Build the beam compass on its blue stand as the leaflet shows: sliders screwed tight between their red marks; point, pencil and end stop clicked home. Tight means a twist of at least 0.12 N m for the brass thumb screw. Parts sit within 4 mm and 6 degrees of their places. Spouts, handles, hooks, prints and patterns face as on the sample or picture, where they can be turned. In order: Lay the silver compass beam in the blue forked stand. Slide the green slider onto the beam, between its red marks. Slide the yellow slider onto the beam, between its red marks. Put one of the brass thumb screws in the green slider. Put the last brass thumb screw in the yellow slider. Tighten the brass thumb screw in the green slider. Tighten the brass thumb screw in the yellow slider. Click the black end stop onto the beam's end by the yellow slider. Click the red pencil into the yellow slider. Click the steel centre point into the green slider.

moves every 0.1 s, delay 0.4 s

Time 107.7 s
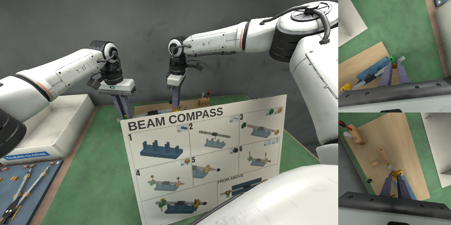C541 R509593366500600499468500405018e568510322 L452593347500600500401500512025e431532275 E475542

R500490500 L499489501
R500479500500499500513 L498479500500498499503
R500472502500495499500 L491478498500490497500
R499473505500488497500 L481485496499480494500
R498484512500476492500 L471499495498471490500
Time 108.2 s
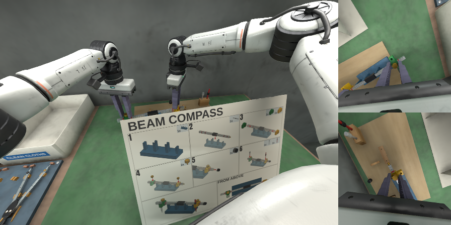C541 R509593366501600500468500405026e568510322 L452592347500600500401500512026e432532275 E475542

R499494518502466489500 L467511494498464487500
R499499520503462488500 L469513494497462486500
R499498521503461488500 L476507494496463485500
R499499522503460488500 L484502495495464483500
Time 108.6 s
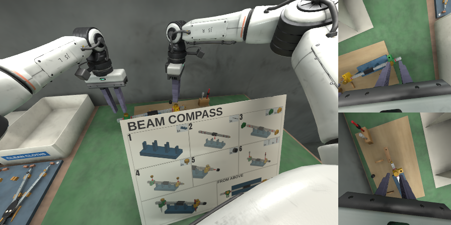C541 R508581368503600501481501402039e566507321 L446584346507600500401507491029e428528274 E475542

R498499523504460488500 L488499496493465482500
R497499523506462490500 L494499497491466481500
R497502522508463491500e506493497 L500500498490467479500
R496508522509463493500e515498500 L505501500489470478500
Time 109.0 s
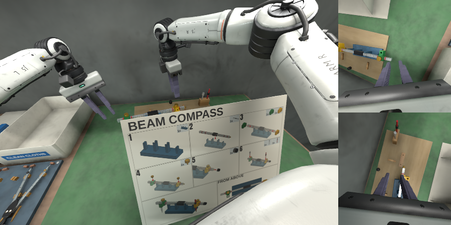C541 R508580377519598511538503408039e555508322 L434588344527596505425525439029e411534267 E475542

R494515521510464495500e524508504 L508502501488473478500
R494528521510466497500e527515506 L513504503486475477500
R493537520510467498500e526519506 L516504503486477476500
R493539516509471498500e525525506 L515504503487480478500
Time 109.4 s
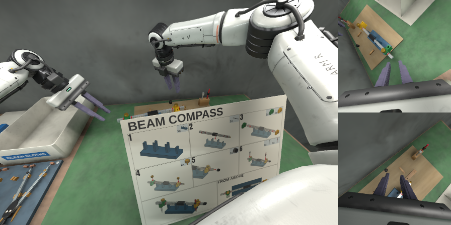C541 R507581387521592532583501444039e552508322 L432588342551585513473530408029e400540260 E475542

R494533512507477499500e521525505 L512503503489484482500
R496521507504485500500 L508502503494490489500
R498510503502493501500 L504501501498496495500
R499503501 L501500500499499498500
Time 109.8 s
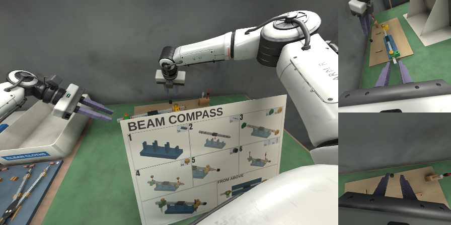C541 R504594396504585552600500492039e562513324 L438590343572567520517512402029e396549256 E475542

R501501501500500500500 L500500500
L501500500500500500500
R500500500500500500500
hold
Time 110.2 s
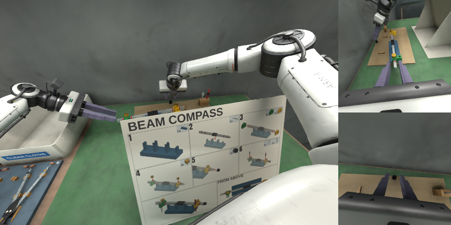C541 R502602398493582557599500511039e568521326 L441590344578558525530500405029e395555253 E475542

R500500500
hold
Re496493499
Re491484497
Re489482496
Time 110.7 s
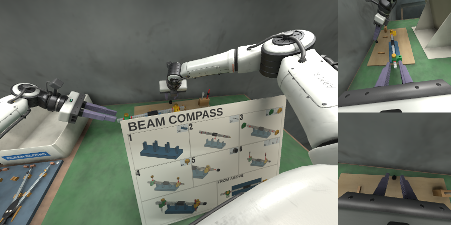C541 R502602398493582557599500512039e568521326 L441590344578557525530500405029e395555253 E475542

Re488483496
Re490487497
hold
hold
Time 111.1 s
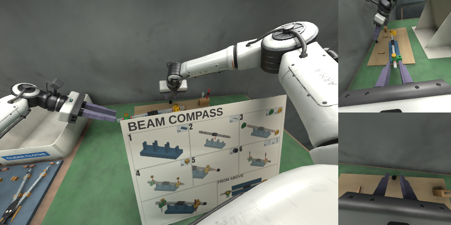C541 R502602399493582557599500512039e567518325 L441590344578557525530500405029e395555253 E475542

R500509502
R500518505e500518506
R500521506e502524507
R500519505e502521505
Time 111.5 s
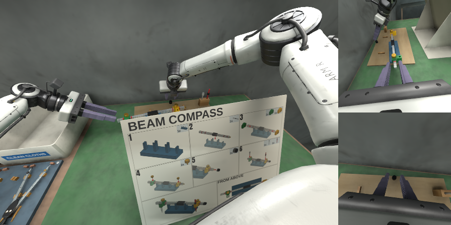C541 R502602398493582557599500512039e563513324 L441590344578557525530500405029e395555253 E475542

R499511503e501513503
hold
hold
R500500499500500500461
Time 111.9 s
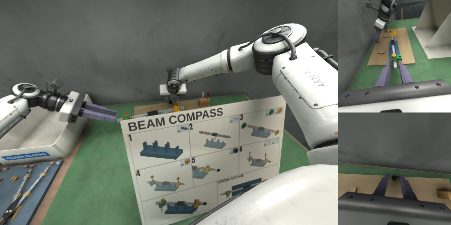C541 R502609400494582557599500511039e563519325 L441590344578557525530500405029e395555253 E475542

hold
hold
hold
hold
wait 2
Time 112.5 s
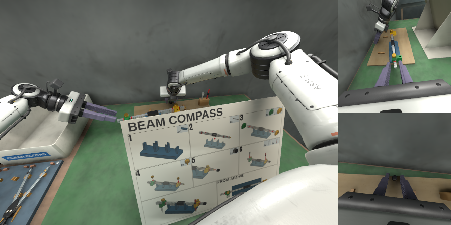C541 R502611401494582557599500511039e563522326 L441591344578557525530500405029e395555253 E475542

hold
R501489500e507500499 L502507501
R504478498498502502500e516500498 L504514501
R516473490492508510500e537503495 L505518501
R528473482485514519500e554503489 L505517502
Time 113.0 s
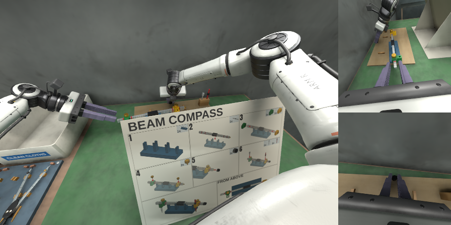C541 R502611401494582557599500511019e563522326 L441591344578557525530500405029e395555253 E475542

R533471478482516524500 L505513501
R531468477481516526500 L503507501
R526467477481515527500 L500503500
R522469478482514528500 L500501500500500500471
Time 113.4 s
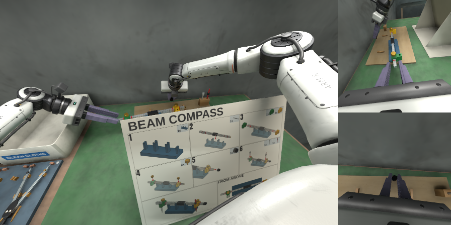C541 R505603399491584553600507506019e572522325 L442595345578557525530500405029e397557253 E475542

R519476479482512528500
R516485481482510528500 L500500500
R513498483483509528500
R511510483483508528500
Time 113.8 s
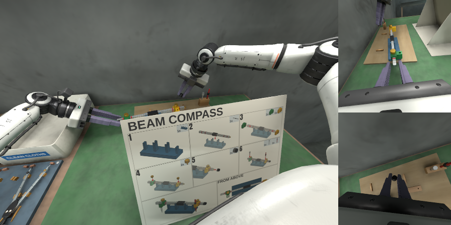C541 R518589390468589534588541476019e596524317 L443599345578557525530500405029e398559254 E475542

R510524484483506528500
R507533485484505527500
R500532486487505522500
R493524488490504516500
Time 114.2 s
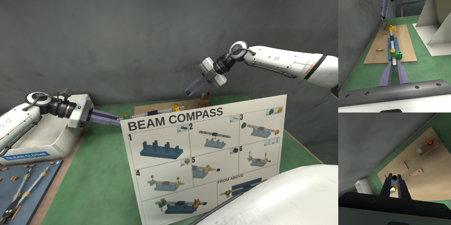C541 R526583381438576519560562450019e611532307 L443599345578557525530500405010e398559254 E475542

R491513492495502509500
R493504497
R496500498
R498499499
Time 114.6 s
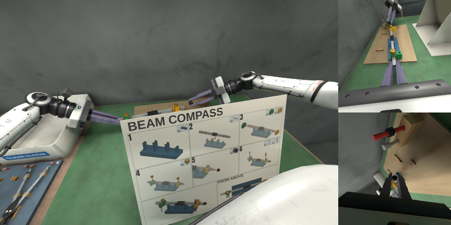C541 R528595374414550511530566431019e617541301 L443599345578557525530500405010e397559254 E475542

hold
hold
hold
R496500499
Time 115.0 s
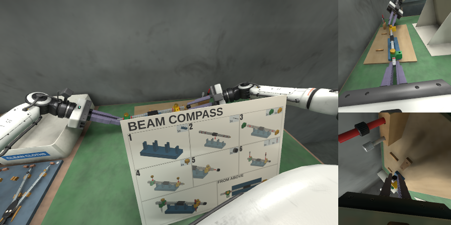C541 R526599372411544510523565427019e616543302 L443599345578557525530500405010e397559254 E475542

R491499497500501500500
R489499497 L502500501
R489499497 L504500502
R490500497 L506500502
R489500496 L508500503
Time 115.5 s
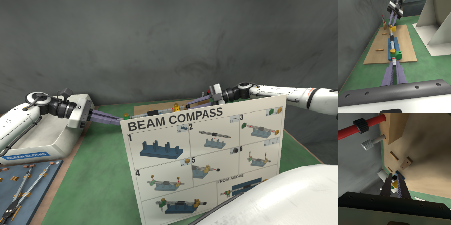C541 R524598372411544510523564427019e616543302 L443599345578557525530500405010e397559254 E475542

R488500496 L509500503
hold
R488500496499498501500
hold
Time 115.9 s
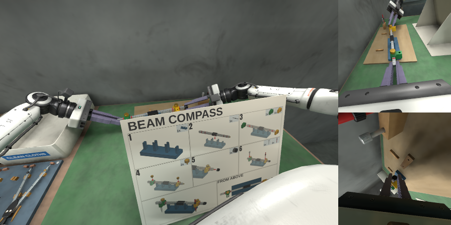C541 R522598371411545512522565427019e616543302 L443599345578558525530500405010e397559254 E475542

hold
R485500494e497497504 L513500505
R482500494 L517500506
R481500493 L518500506
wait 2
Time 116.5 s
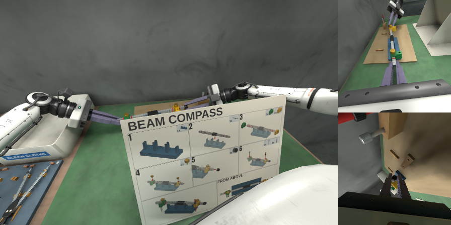C541 R522598371412545513522564427019e617542302 L443599345578558525530500405010e397559254 E475542

R477500491 L522500506
R474500490 L526500507
L527500507501501498500
hold
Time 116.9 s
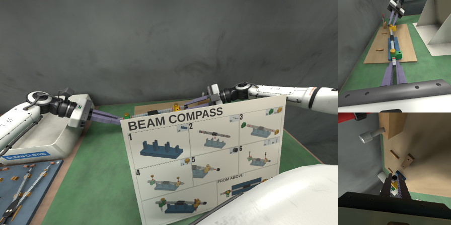C541 R522598372412546514522565427019e617541302 L443599346577558525531500405010e398559254 E475542

hold
R487500494 L514500503
R498500497 L504500500
R501500498 L501500499
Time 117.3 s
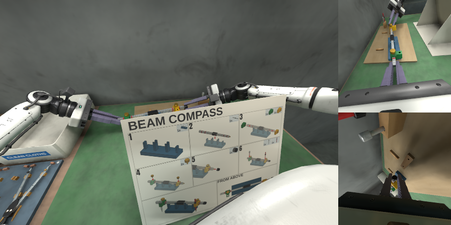C541 R522598372413546515521564427019e617541302 L443599346577559525531500405010e398558255 E475542

R502500499
hold
hold
R502501500500500500513
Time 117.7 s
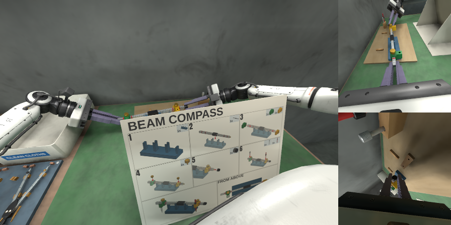C541 R522598371411545512522564427019e617542302 L443599346577559525530500405010e397558254 E475542

hold
hold
hold
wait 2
R506498500
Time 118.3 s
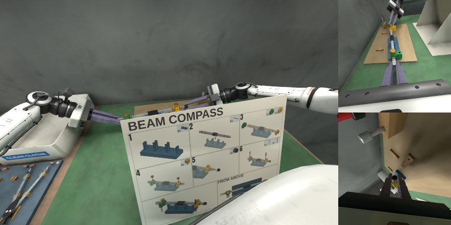C541 R522598371411544511522564427025e616542302 L444599346577558525530501405010e398559254 E475542

R516494500
R524488501502497497500
R528481504505492492500
R525475506508487486500
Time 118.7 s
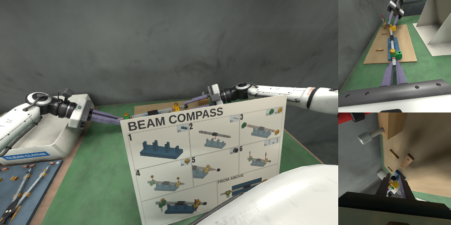C541 R522598371411544511523564427032e616542302 L444599346578557525531500405010e397559254 E475542

R520472508512483481500
R517474510515481478500
R517479511517480478500
R518487513519479479500
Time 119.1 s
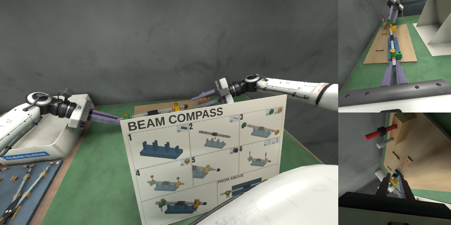C541 R533592372414551507533566432032e618540300 L443599346578558525531500405010e397559254 E475542

R518494514521478480500e487485511
R518499516524478482500e493488506
R518501517527478484500
R517502518529478487500
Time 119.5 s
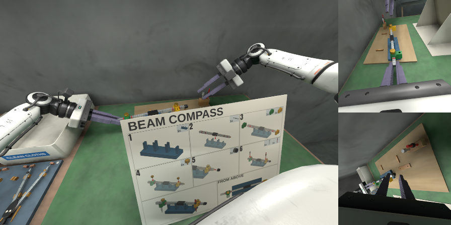C541 R541581377433574500569562463032e613534305 L444599346578558525531500405010e398559254 E475542

R516500519530477491500
R515500519531477492500
R515500519531477493500
R513499517529479494500
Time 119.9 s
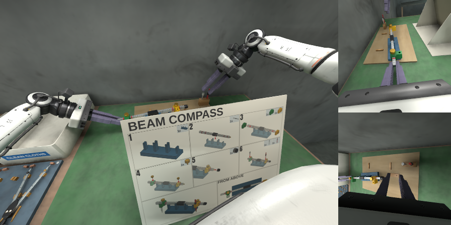C541 R549581384453587512588546511032e610530308 L444599346578557525530500405010e398559254 E475542

R511499515526482495500
R508499511519486496500
R504499506510492498500
R501499502504497500500
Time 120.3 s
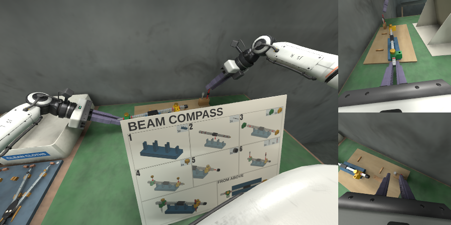C541 R555581392455581536580520557032e617533301 L444599346578558525531500405010e398559254 E475542

hold
hold
hold
R498510502 L500500499
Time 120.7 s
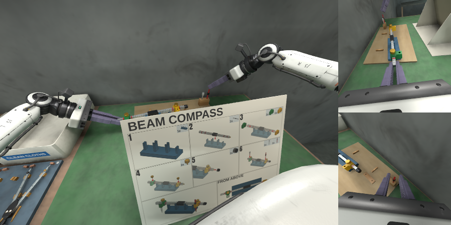C541 R558581396451574546569500572032e621536296 L444599346578558525530500405010e398559254 E475542

R497519505500500501500 L499500499
R496521506
R496518505
R497511502
hold
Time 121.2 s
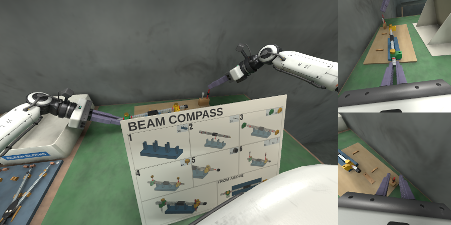C541 R558582397451573547569500572032e621536296 L444599346578558525531500405010e397559254 E475542

hold
R500499500501500500468
hold
hold
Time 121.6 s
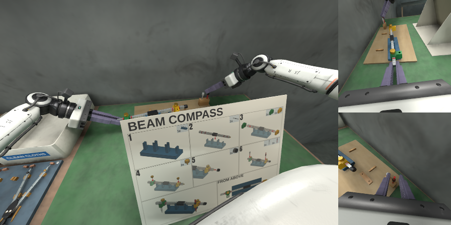C541 R556590399450573547569501572032e619537298 L443599345578557525530500405010e397559254 E475542

hold
hold
hold
hold
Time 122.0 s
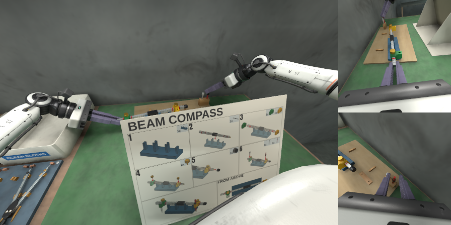C541 R556589399450572547569500572032e620537298 L443599345578557525530500405010e397559254 E475542

hold
R500490500
R500479500
R500471500
R500468500
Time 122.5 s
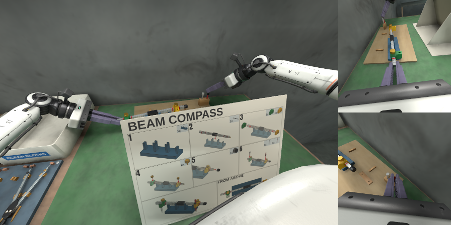C541 R556589399450572547569501572005e620537298 L443599345578557525530500405010e397559254 E475542

R497462498499502499500
R492458495499506499500
R482467488499514499500e501492497
R474479481500523500500e501490497
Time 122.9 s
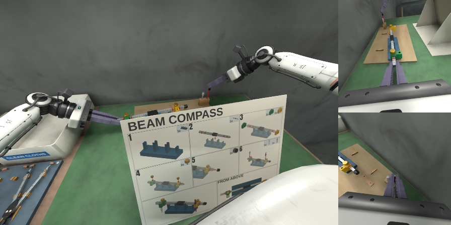C541 R556580399450572547569500572005e620536298 L443599345578557525531500405010e397559254 E475542

R469488477500527500500e496491504
R468494476500528500500
R467498475499530500500
R466499474500533501500
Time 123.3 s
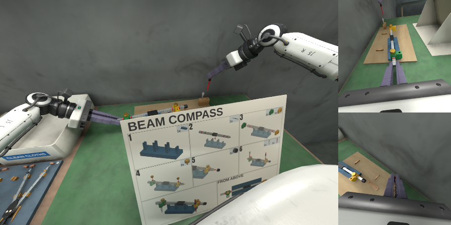C541 R551565395459574554579500561005e619533298 L443599345578557525530500405010e397559254 E475542

R465501472500534501500
R464503470500534500500
R465503469500534500500e425473534
R464504468500534500500e419471524
